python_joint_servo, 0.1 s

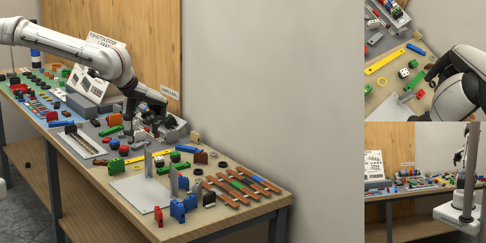R joints 64 19 87 18 69 -92, 435 -496 951, -1 0 -100, 99 -11 -1, 56, tips 22 13 177, 21 120 178, 9 62 106, -14 57 94, -30 56 85. Torso joints 379. Base. Camera -709 -1437 1532, 77 53 -34, 57 -82 0
arm.servo_j([1.122, 0.333, 1.521, 0.307, 1.196, -1.609])
arm.gripper.move(0.056)
arm.move_thumb(0.022, 0.013, 0.177)
arm.move_index(0.021, 0.120, 0.178)
arm.move_middle(0.009, 0.062, 0.106)
arm.move_ring(-0.014, 0.057, 0.094)
arm.move_little(-0.030, 0.056, 0.085)
torso.move(0.379)
base.move(0.000, 0.000, 0.000)

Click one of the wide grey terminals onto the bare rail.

arm.servo_j([1.025, 0.329, 1.532, 0.323, 1.086, -1.454])
arm.gripper.move(0.052)
arm.move_thumb(0.021, 0.013, 0.177)
arm.move_index(0.021, 0.119, 0.178)
arm.move_middle(0.009, 0.062, 0.105)
